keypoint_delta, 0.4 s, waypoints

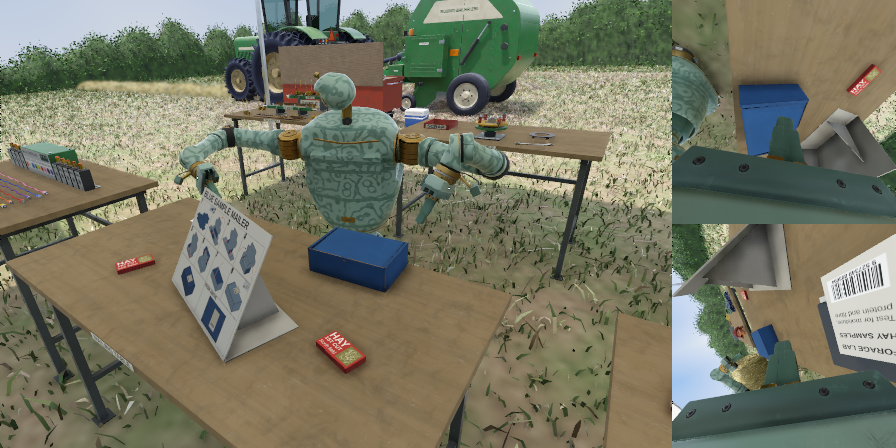R -433 465 1263, 56 53 -64, -35 85 39, 0. L 215 431 949, -46 88 -10, -53 -37 -76, 0. Base. Camera 623, -2 42 91, 100 4 0

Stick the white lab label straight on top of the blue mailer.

R500500500501497499498504502 L500500500499499501499499501 B483408526
